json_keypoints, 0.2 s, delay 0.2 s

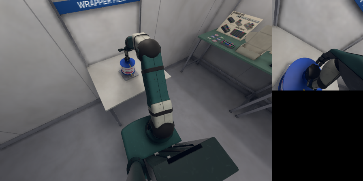R 757 -30 220, 0 4 -100, 99 -13 -1, 59, tips 15 10 124, 21 84 126, 4 84 126. Base. Camera 6 149 782, 52 -19 -83, -34 -94 0
{"arm": {"points": [756.6, -35.3, 340.3, 717.5, -25.0, 220.6, 795.7, -35.0, 220.2], "thumb": [15.4, 10.0, 124.3], "index": [21.0, 84.1, 125.5], "middle": [4.3, 83.6, 125.7]}, "base": [0.0, 0.0, 0.000]}

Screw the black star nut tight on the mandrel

{"arm": {"points": [756.2, -35.7, 332.6, 721.7, -25.0, 212.8, 792.1, -34.4, 212.7], "thumb": [15.4, 10.2, 124.3], "index": [21.0, 76.5, 125.6], "middle": [4.3, 75.0, 125.7]}, "base": [-0.2, 0.0, -0.001]}
